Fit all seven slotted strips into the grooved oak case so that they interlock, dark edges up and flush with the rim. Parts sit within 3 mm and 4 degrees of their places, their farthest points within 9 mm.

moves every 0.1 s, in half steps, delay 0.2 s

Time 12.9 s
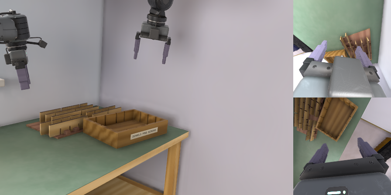C513 R505523515491597521600509499094e546446437 L395554507519598504466503594094e365509425

hold
B500499495
B500495484
B500491468
B500487453
B500484443
B500482436
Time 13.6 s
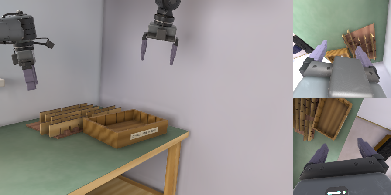C513 R514523507493597521599509492094e548446430 L404554507519598503472503596094e367509427

B499482432
B499482433
B499483439
B500485448
B500489460
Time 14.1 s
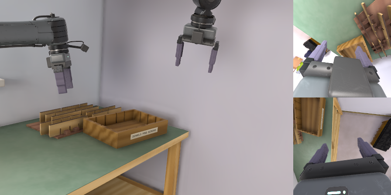C513 R543523475498597522594509468094e556446393 L436554503519598498497503600094e379509434

B500493474
hold
hold
hold
hold
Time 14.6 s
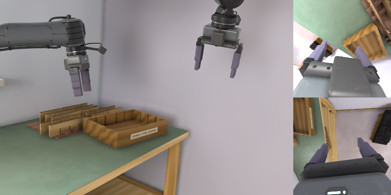C513 R552523459501597522590509458094e557446372 L449554498519598496508503600094e387509436

hold
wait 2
L497502502501502502500
L491504512505506504500
L481508522509512508500e492498503
L473510533514518512500e488496504
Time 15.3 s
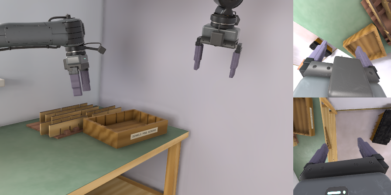C513 R552523460501597522590509458094e557446372 L449554499518598496508502600094e386509436

L466512544518526514500e482496509
L463512553522532519500e476496511
L459514562524538522500e471492512
L455514567526544521500e469490516
L459510572527550522500e469490516
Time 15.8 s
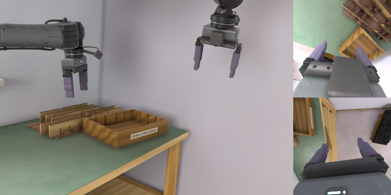C513 R552523460501597522590509458094e557446372 L441557509507599508529491595094e382508439

L463510571525556523500e463486518
L468510567524560522500e462484519
L474510562521562521500e462484519
L478512554519564521500e463482521
L483514543515566519500e463480521
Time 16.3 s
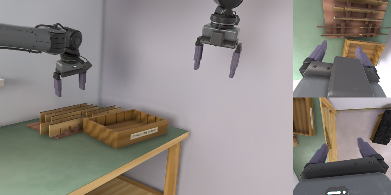C513 R552523460501597522590509458094e557446372 L431560526495595529569482570094e373505444

L485518529508566517500e463480521
L483520518504564515500e467480520
L485520507500562513500e469480519
L485522494497558512500e472480519
L482522486493552510500e475480517
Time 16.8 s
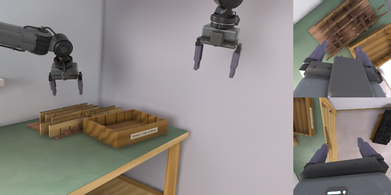C513 R552523460501597522590509458094e557446372 L425565539503590544600493506094e362499450

L478520481490548507500
L476516478489542506500
L476512475489534506500
L481510479489528506500e488492511
L484508482491522504500
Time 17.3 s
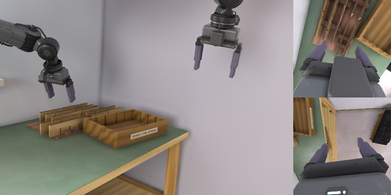C513 R552523460501597522590509458094e557446372 L420571535515593533591501458094e355493456

L489504488494514502500
L492502493
L498500497498502501500
L502500499
hold
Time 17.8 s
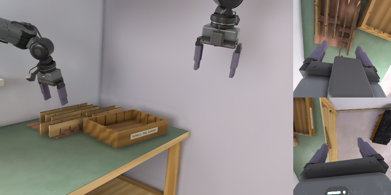C513 R552523460501597522590509458094e557446372 L415572531517596524582500443094e352491458

hold
L501506502500500500460
L502512503502500499460
L505522506502500499460
L507532510
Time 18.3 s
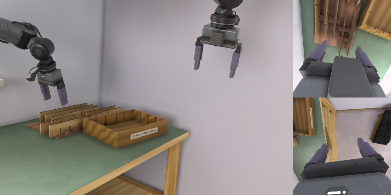C513 R552523460501597522590509458094e557446372 L416572531516596524582500442094e353491458

L508538514500500500460
L506538511500500500460
L504530505500500500464
L503520500
L501512502
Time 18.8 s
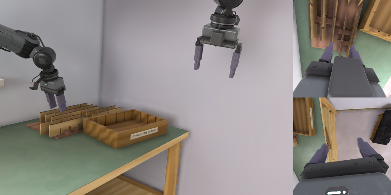C513 R552523460501597522590509458094e557446372 L417581534517596524582500442045e356494460

L501508502
hold
L500500500
hold
hold
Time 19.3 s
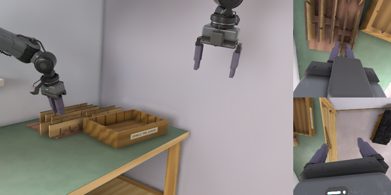C513 R552523460501597522590509458094e557446372 L418585534517596524582500442023e357495461

L501506502
L502512503
L505522504499500498500
L506532508
L508536511
L507536510
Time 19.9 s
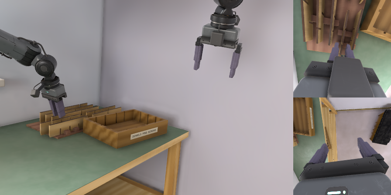C513 R552523460501597522590509458094e557446372 L419589535518596524582499442023e358496462

L505526506
L502516503
hold
hold
hold
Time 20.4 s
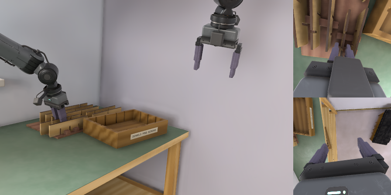C513 R552523460501597522590509458094e557446372 L420596536518596524582499442023e362499465

L500500500500500500476
hold
hold
hold
hold
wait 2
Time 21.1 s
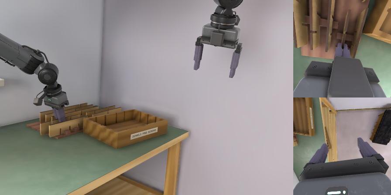C513 R552523460501597522590509458094e557446372 L420596536518596524582499442005e362499465

hold
L500488500
L498474501
L500456500
L500440500
L500434500
L506438501498496501500
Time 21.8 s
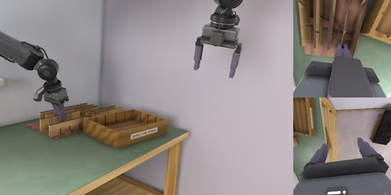C513 R552523460501597522590509458094e557446372 L420590536518595524582499442005e360498464

L522458503498484501500
L546480505500470500500
L576494505500450500500
L602498508501432502500
L617500509501420502500
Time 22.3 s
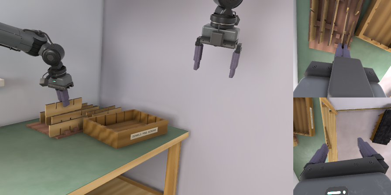C513 R552523460501597522590509458094e557446372 L423577537515596525586499450005e362499462

L620500506500416500500
L620498506500416500500
L618498506501418502500
L612500505501424502500
L598500503502434499500
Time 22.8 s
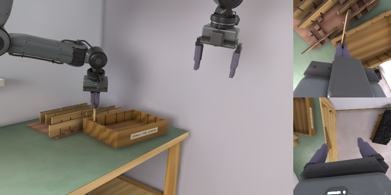C513 R552523460501597522590509458094e557446372 L456577539493596528597500526005e387511472

L571504501502452499500
L540508500500472500500
L517512499500488500500
L504514499
L500512500
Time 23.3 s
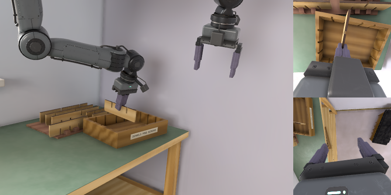C513 R552523460501597522590509458094e557446372 L479578540478595520570501572005e412512485

L500506500
L500502500
hold
hold
hold
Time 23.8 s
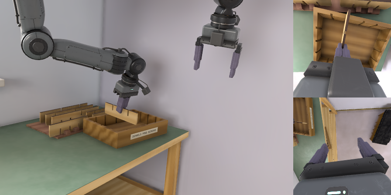C513 R552523460501597522590509458094e557446372 L480580540478595520569500573005e414512485

L500502500
L502506499
L502514499500500497500
L502520499
L499526498
L502528499
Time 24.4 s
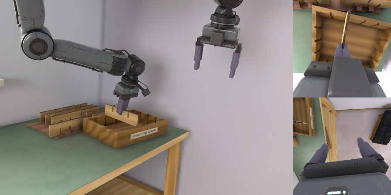C513 R552523460501597522590509458094e557446372 L480583539479596520569499573005e414512485

L499536498
L499538498
L500538497
L500536497
L499534498
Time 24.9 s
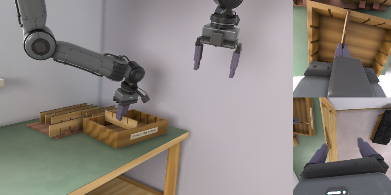C513 R552523460501597522590509458094e557446372 L480589540479596520569500573005e416512485

L498530497
L499524496
L499518496
hold
L498512497
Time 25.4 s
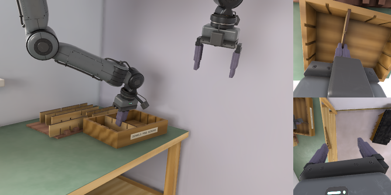C513 R552523460501597522590509458094e557446372 L480595540479596521569499573005e418512484

hold
hold
L498508497499500498519
L500506497
L502504499
L503500500
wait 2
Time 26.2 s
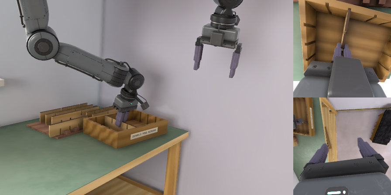C513 R552523460501597522590509458094e557446372 L480595539479596521569499573017e418512485

L500500500
hold
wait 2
L503486498
L507468492
L510450490
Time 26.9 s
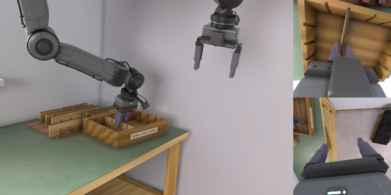C513 R552523460501597522590509458094e557446372 L480595539480596520569499573024e418512484

L510442493500504500500
L497456512501518502500
L477476535501536502500
L455490567501558502500
L441498590501576502500e439492519
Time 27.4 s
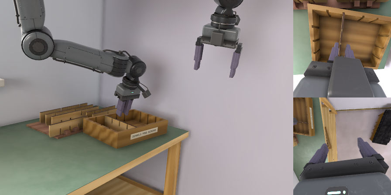C513 R552522460501597522590509458094e557446372 L481582540481596523576499565024e414512485

L434500601504586502500e437486526
L432500602504590502500e442480529
L434502598503590500500e448472544
L436500597502588499500
L445502582502574499500
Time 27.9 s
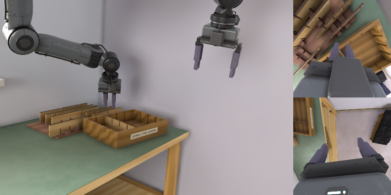C513 R552522460501597522590509458094e557446372 L464582565502595532600500494024e399509490

L459506562502558499500
L477510535502534499500
L489512516502514499500
L498512501
L500506500
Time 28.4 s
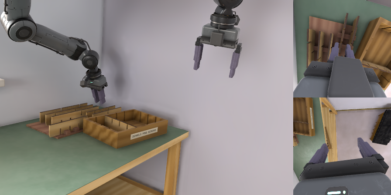C513 R552523460501597522590509458094e557446372 L452583583520594528582500443024e391500505

hold
L502502499
hold
hold
L500506503
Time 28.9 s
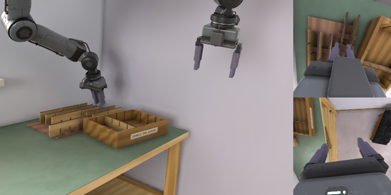C513 R552523460501597522590509458094e557446372 L453585583520594528582500443024e391499505

L502512503
L504522505
L506534508
L507538510
L510534510
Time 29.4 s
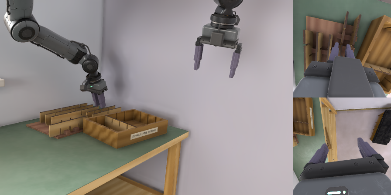C513 R552523460501597522590509458094e557446372 L453588584520594528582500443024e393500506

L506526508
L504516505
hold
L500502500
hold
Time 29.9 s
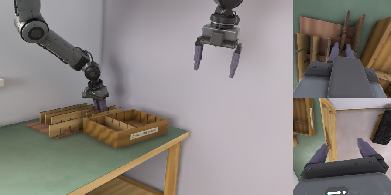C513 R552523460501597522590509458094e557446372 L455596586520594528582500443024e400500508

hold
L500500500498500501476
hold
hold
hold
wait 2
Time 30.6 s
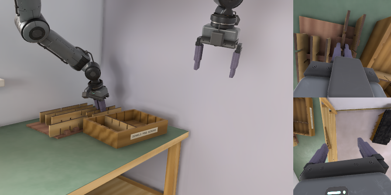C513 R552523460501597522590509458094e557446372 L455596586519594528582500443005e401499508

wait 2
L500490500
L500478500
L500460500498502501500
L500444500
L500434500500500500500
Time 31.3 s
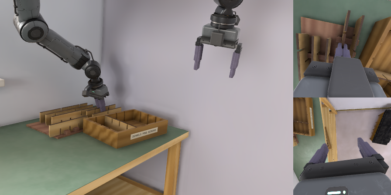C513 R552523460501597522590509458094e557446372 L455594586519594528582500443005e399499508

L502438499500496500500
L512456493500488500500
L532474486500474500500
L555490470500452500500
L577498459500432500500
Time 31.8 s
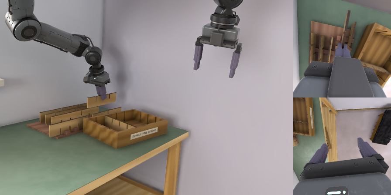C513 R552523460501597522590509458094e557446372 L455579586519594528583500444005e394499507

L591500451500420500500
L594500448500414500500
L596500447500414500500
L594500446501416502500
L587500449501422502500
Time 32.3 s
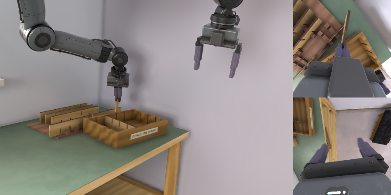C513 R552523460501597522590509458094e557446372 L477577574497594533600500508005e411506499

L576500455502430499500
L551504468502452499500
L528508484500474500500
L510512493
L503512498500498500500
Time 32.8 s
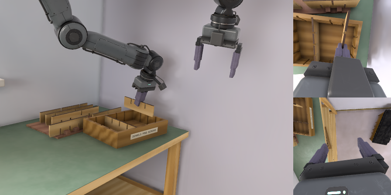C513 R552523460501597522590509458094e557446372 L497577562478594525574499567005e438502499

L499512498
L501508502
hold
hold
hold
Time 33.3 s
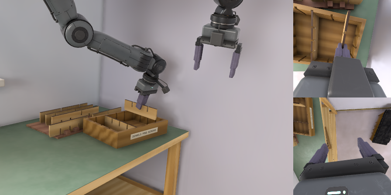C513 R552523460501597522590509458094e557446372 L500580560476594523569500572005e442500499

hold
hold
L498500501
hold
hold
L500498500
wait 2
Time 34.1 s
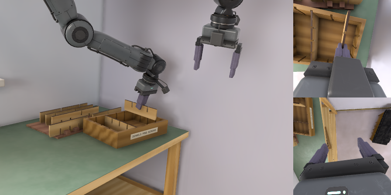C513 R552523460501597522590509458094e557446372 L499580560476594523569500572005e442500499

L500502500
L500506500
L500514500
L500520500
L499526498
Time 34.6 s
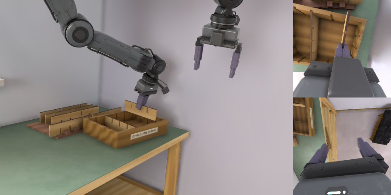C513 R552523460501597522590509458094e557446372 L499581561476594523569500572005e442500499

L499530498
L499536498503500500500
L498540497
L499540498
L499540498
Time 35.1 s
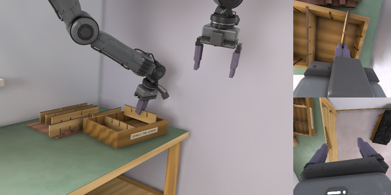C513 R552523460501597522590509458094e557446372 L499587561475594523569500573005e446498499

L498536497
L498532497
L498526497
L496518495
L496514495
